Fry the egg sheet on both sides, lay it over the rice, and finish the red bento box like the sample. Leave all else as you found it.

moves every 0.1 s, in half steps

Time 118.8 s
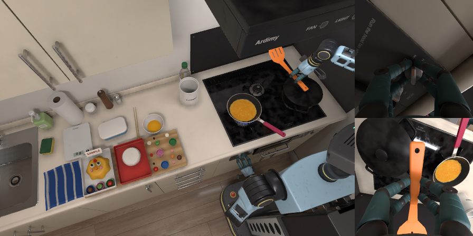C563 R639730421491599513417500444015t519487630i519518631m481515631r481486631e703681365 L580834347470501595438424481003t519508629i519489629m481483630r481516631e553781260

Li505523487m505526487r508478489
Li505523487m505526487r508478489
Li505523487m505526487r508478489
Li505523487m505526487r508478489
Li505523487m505526487r509478489
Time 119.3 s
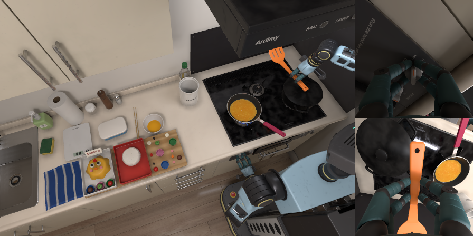C563 R639730421491599513417500444015t519487630i519518631m481515631r481486631e703681365 L580834347470501595438424481003t519508629i519489629m481483630r481516631e553781260

Li505523487m505526487r509478489
Li505523487m505526487r509478489
Li505523487m505526487r509478489
Li505523487m505526487r509478489
Li505523487m505526487r509478489
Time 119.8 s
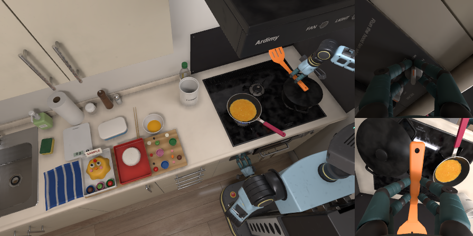C563 R639730421491599513417500444015t519487630i519518631m481515631r481486631e703681365 L580834347470501595438424481003t519508629i519489629m481483630r481516631e553781260

Li505523487m505526487r509478489
Li505523487m505526487r509478489
Li505523487m505526487r509478489
Li505523487m505526487r509478489
Li505523487m505526487r509478489
